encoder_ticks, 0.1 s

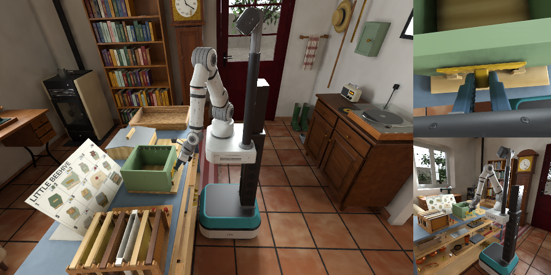R joints -62 25 142 -98 27 -19, 327 297 921, 52 4 -85, -4 -100 -7, 17. Torso joints 545. Base. Camera 106 1107 1647, 5 -83 -55, -100 -3 -4
1337,2331,3658,931,2352,1830,17,545,0,0,2048

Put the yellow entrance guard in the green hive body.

1338,2343,3658,903,2355,1859,0,545,0,0,2048
